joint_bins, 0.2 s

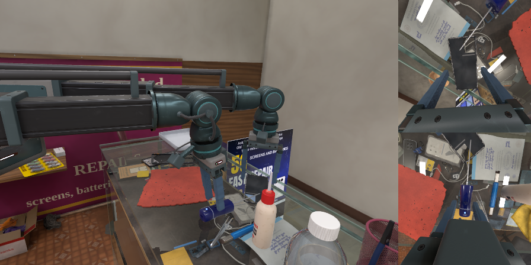R joints -34 130 179 3 -79 -10, 670 265 47, 14 15 -98, 70 -72 -1, 39. L joints 19 185 185 0 -90 69, 778 427 42, 0 0 -100, -100 3 0, 80. Torso joints 692. Camera 735 -211 378, -21 93 -31, 97 23 3

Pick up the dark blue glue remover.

128 128 128 128 128 128 126 128 128 128 128 128 128 255 117
